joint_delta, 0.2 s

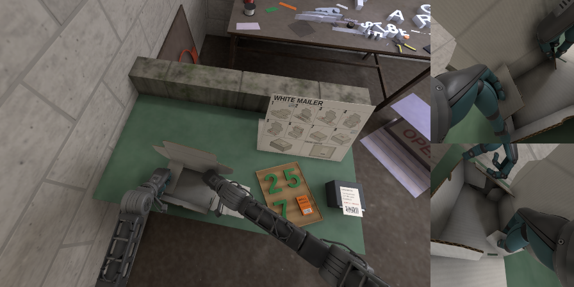R joints 3 20 -51 97 -3 -42 13, 407 -2 903, 19 -5 -98, 72 69 10, 0, tips 15 40 123, 17 52 126, 7 45 63, -10 43 55. L joints -19 13 -10 112 13 -50 -7, 414 185 944, 6 -2 -100, -94 33 -6, 53, tips -1 25 115, 21 -37 103, 5 -49 106, -10 -40 66. Torso joints 596. Base. Head -5 66. Camera 221 -5 1738, 41 -4 -91, -9 -100 0

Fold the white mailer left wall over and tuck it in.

R496499495486502507500500t505528486i506470483m500500500r500500500 L492503499480504505496507t499504498i500491508m499494506r500500499 T498 B500500500
